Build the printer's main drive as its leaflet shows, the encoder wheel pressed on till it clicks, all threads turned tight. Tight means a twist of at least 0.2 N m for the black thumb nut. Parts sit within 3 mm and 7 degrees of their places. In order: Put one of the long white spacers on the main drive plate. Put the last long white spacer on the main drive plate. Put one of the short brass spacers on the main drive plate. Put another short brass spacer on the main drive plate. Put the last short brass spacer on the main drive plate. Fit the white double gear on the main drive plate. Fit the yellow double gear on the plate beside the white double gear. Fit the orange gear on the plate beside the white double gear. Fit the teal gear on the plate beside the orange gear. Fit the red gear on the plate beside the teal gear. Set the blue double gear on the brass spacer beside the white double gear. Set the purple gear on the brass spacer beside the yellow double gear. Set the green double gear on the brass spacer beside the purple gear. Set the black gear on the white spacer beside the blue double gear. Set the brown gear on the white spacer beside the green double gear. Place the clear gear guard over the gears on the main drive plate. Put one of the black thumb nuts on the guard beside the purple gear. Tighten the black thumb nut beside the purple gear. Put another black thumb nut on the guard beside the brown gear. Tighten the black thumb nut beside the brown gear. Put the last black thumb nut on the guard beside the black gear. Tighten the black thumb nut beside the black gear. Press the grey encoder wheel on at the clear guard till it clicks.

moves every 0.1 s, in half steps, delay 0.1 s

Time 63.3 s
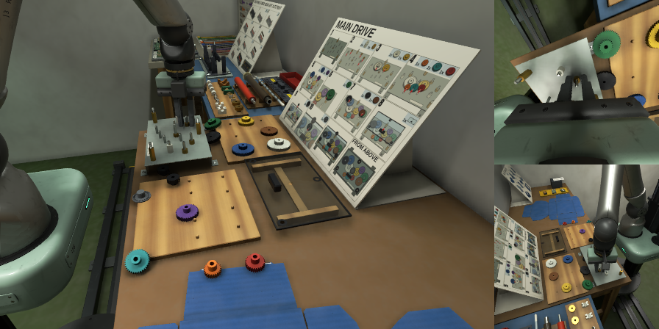C533 R461586429499600500600501499017e439474358

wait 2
R500484500
R502464499
R514444496499502498500
R529438491500504500511
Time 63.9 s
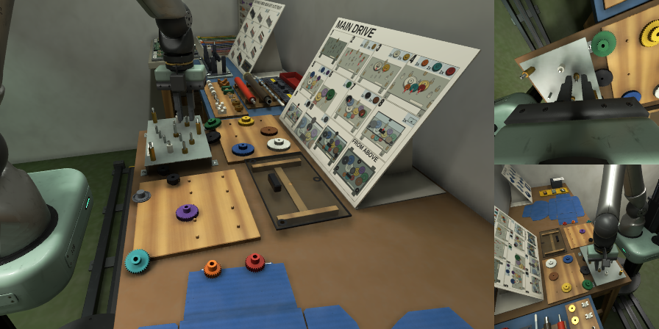C533 R462580429500600500600500498017e437473357

R558462482500508500500
R584494472500512500500
R594510469500512500500e548522484
R594514469500512500500
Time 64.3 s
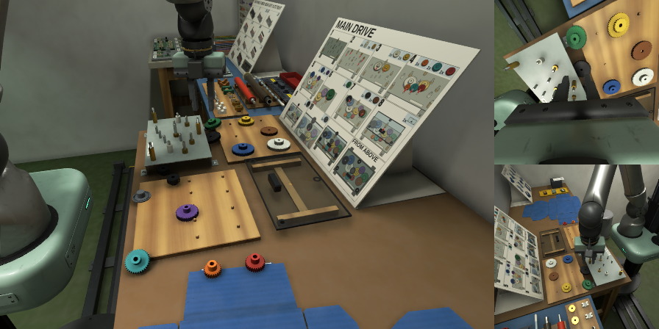C533 R476574424500600500600500491028e437472354

R594516469500514500500
R596516469500514500500
R596516469500512500500
R594516469499512498500
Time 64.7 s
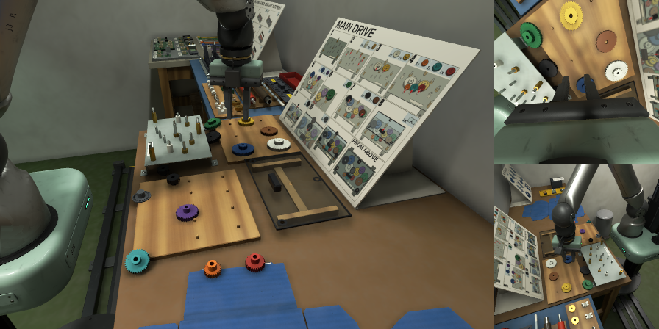C533 R497577417499600500598501481028e448479351

R587514473499512498500
R577512475500510500500
R557510480500508500500
R536506488
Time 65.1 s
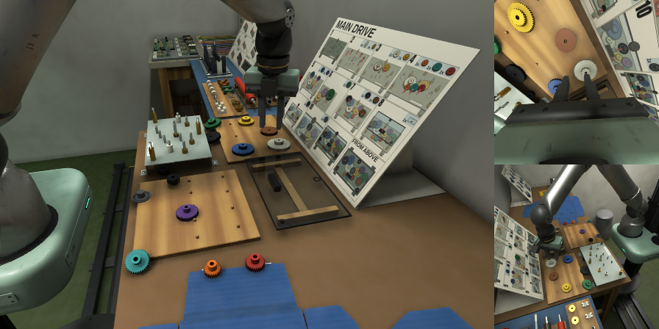C533 R515580411499600500596501473028e458486350

R516502497
R504500500
hold
hold
hold
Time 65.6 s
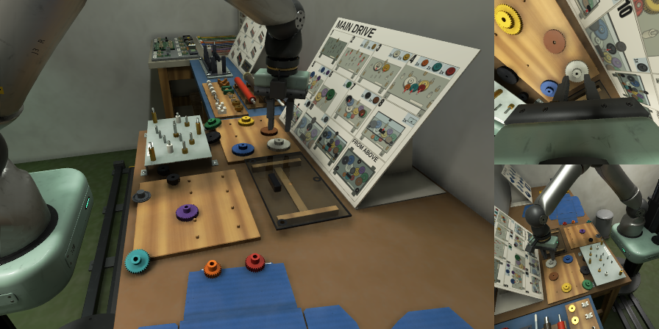C533 R519581410500600500596500473028e460488350

hold
hold
R498500501
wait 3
R500512500
R502524499
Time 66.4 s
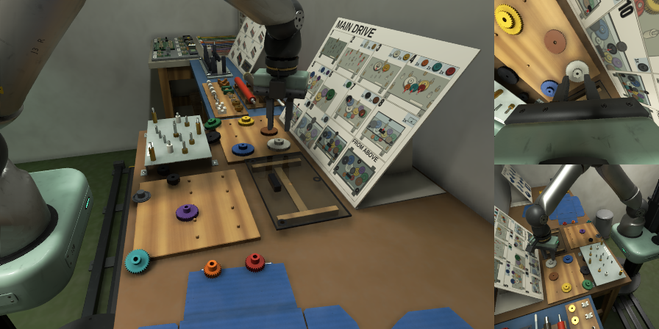C533 R518581411500600500596500473028e460488350

R502530499
R502532499
R500528500
R500520500
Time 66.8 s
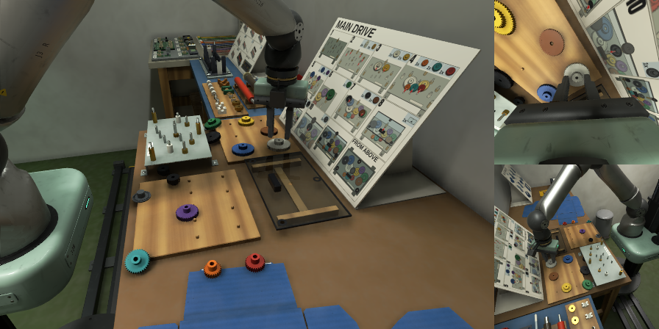C533 R519587410500600500596500473028e462490351

R500510500
hold
hold
R500498500500502500487
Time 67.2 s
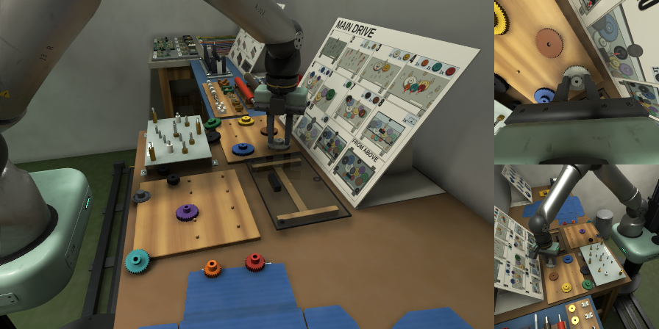C533 R519590410500600500596500473028e463491351

hold
hold
hold
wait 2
R500484500e496496491
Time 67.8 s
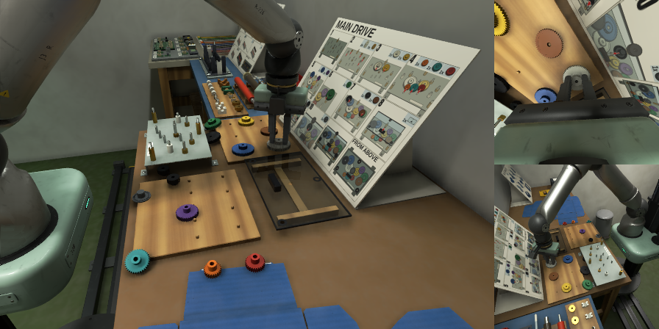C533 R519590410500600500596500472020e463491351

R494464501
R471450505
R443448511500502500500
R423456514500504500500
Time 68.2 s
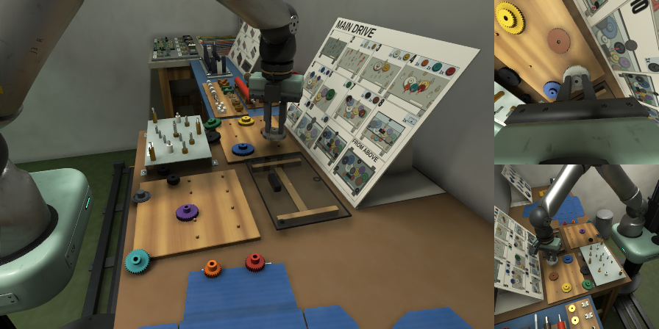C533 R514581411500600500596500471020e459488350

R411466517500506500500
R403472519500506500500
R402472517501506502500
R402474517501506502500
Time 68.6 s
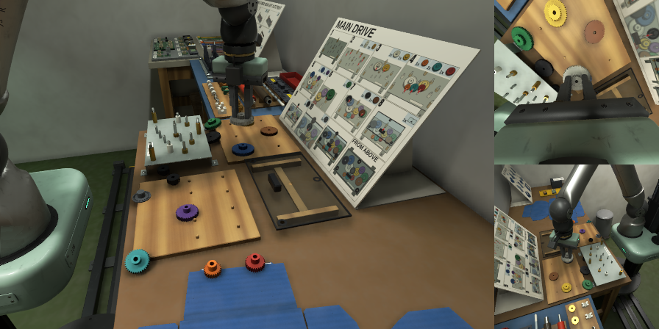C533 R494574415501600500595500467020e445477351

R403478519
R401484520498504501500e440472504
R403492519498506501500
R408500516501506502500
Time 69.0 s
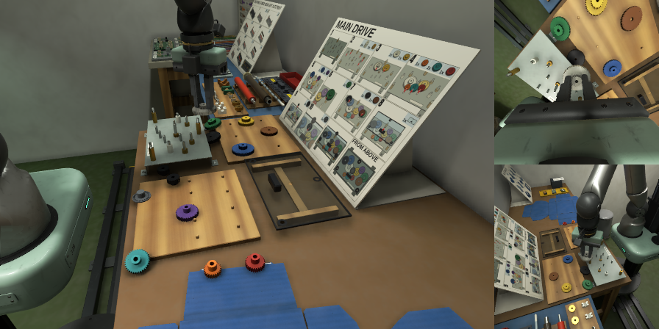C533 R475570418501600500593500464020e430469351

R417502517501506502500
R440502513
R461502507
R481502502
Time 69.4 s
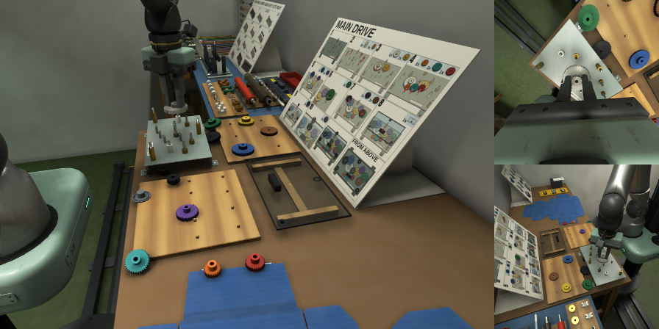C533 R458570422500600500592500460020e419466353

hold
hold
hold
R500518500
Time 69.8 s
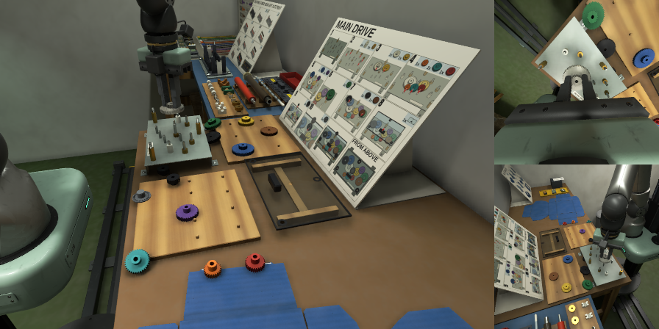C533 R455570422500600500592500460020e418465353

R500536500
R501538502
R500532500
R500526500
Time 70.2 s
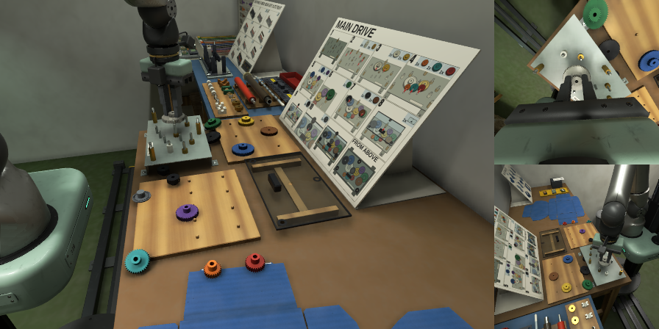C533 R455577422500600500592500461020e423467354

R500524500
R500524500
R500524500
R500514500
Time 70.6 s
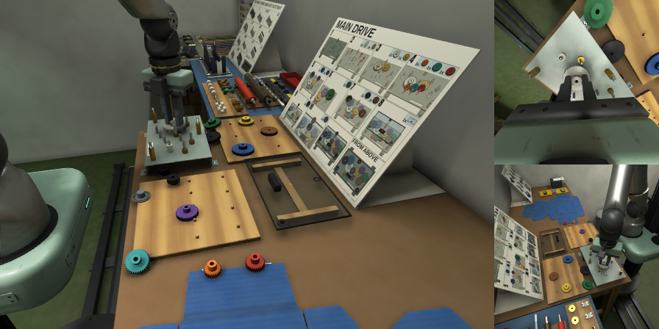C533 R455583422500600500592500461020e427468356

R500504500
hold
hold
R500500500500500500510
R500500500500500500504
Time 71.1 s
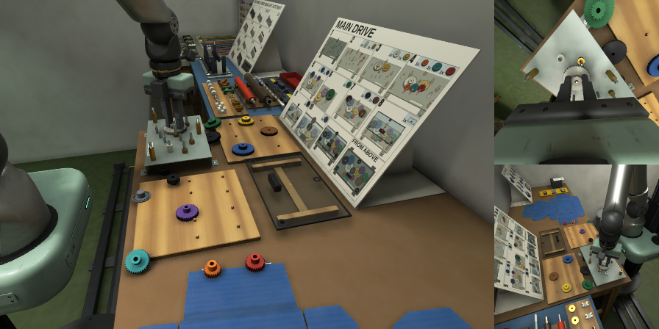C533 R455584422500600500592500461020e428469356

hold
hold
hold
hold
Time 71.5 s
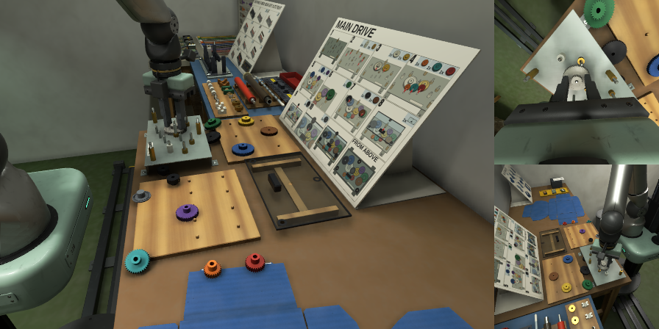C533 R455584422500600500592500461024e428469356

hold
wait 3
R500484500
R504468503500502500500
R521460512
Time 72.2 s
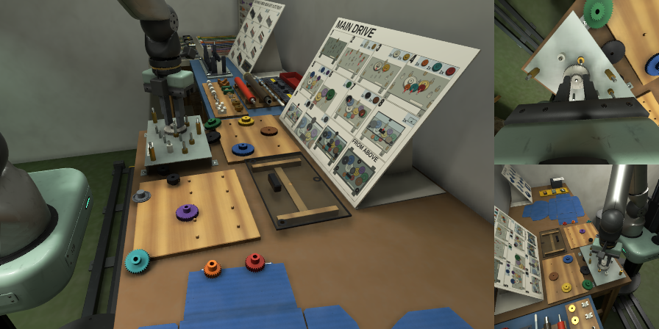C533 R455581422500600500592500460024e427468356

R545462521500504500507
R565480531500506500500
R579502541500506500500e575536518
R585514544500508500500e582544524
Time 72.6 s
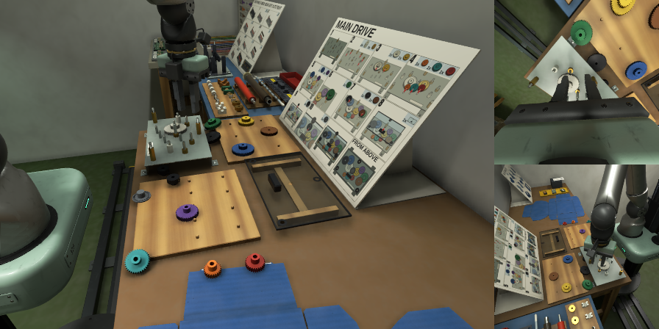C533 R466575428500600500590500457031e430470356

R586514542500508500500
R584514542500508500500
R584514542500508500500
R576512540501506497500
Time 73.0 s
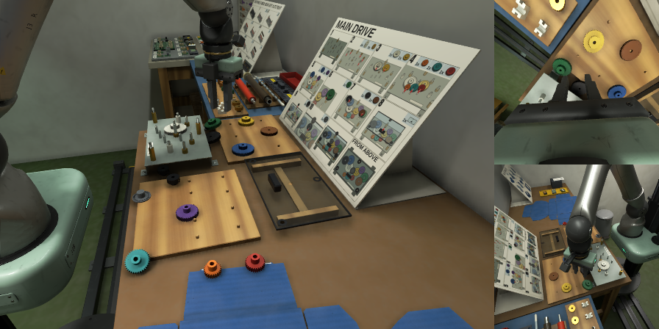C533 R485579437499600500588501452031e447480363

R566510533501506497500
R547506525
R529506515500502500500
R514502507
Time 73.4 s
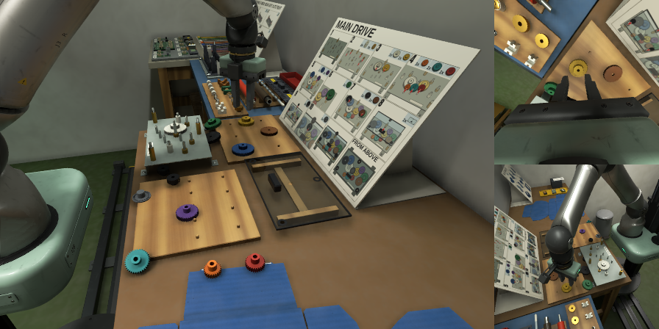C533 R498581444500600500586500449031e456489370

hold
hold
R500500500
R500502500
R500510500
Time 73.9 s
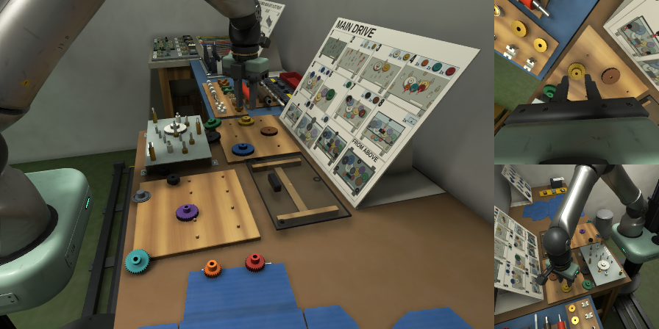C533 R499581444500600500586500448031e457490371

R500522500
R501530502
R499532503
R498528501
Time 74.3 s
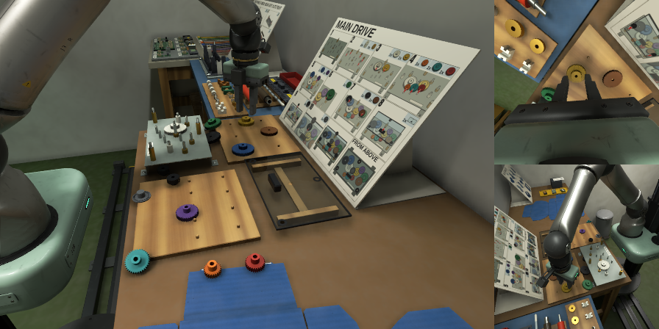C533 R499585445500600500586500448031e458492371

R500520500
R502510499
hold
hold
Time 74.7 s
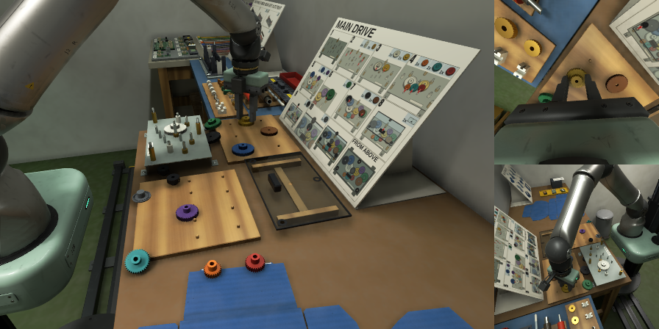C533 R499590445500600500586500448031e460493372

R500500500500500500487
hold
hold
hold
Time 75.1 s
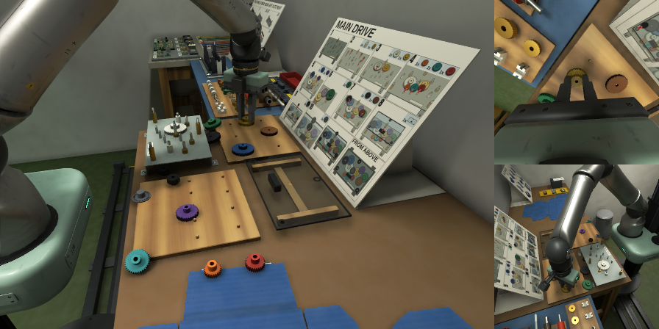C533 R499590445500600500586500448021e460493372

hold
R500500500500500500496
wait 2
R497482499
R493464494
R479450479500496500500e478468471
R461446463500492500500e465454454
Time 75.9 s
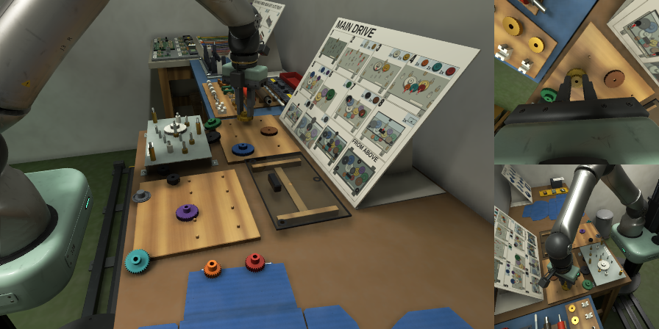C533 R498584444500600500586500449021e458491371

R444450447500488500500
R435460437500486500500
R431466433500486500500
R429468434498486501500
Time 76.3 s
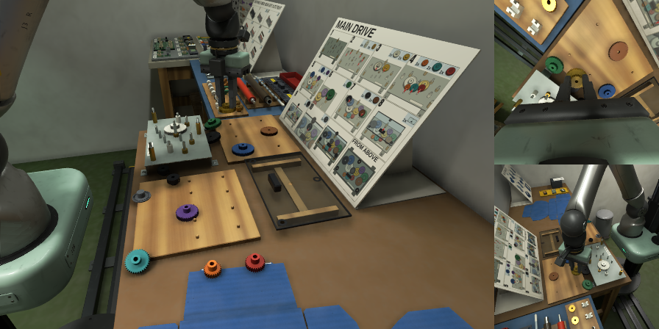C533 R485574431501600501590500457021e447479360

R428476432499486503500
R428486432499486503500
R432494435500486500500
R441500444500488500500
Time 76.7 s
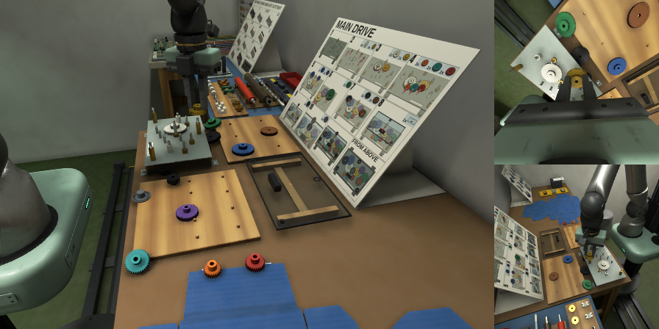C533 R470570416500600501594500467021e428468351

R456502459499492503500
R472502473499494503500
R487502486
hold
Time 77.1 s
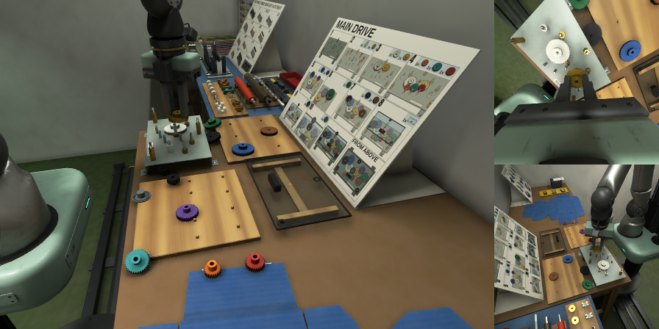C533 R461570408500600500596500473021e412464350

hold
hold
R501518502
R501536502
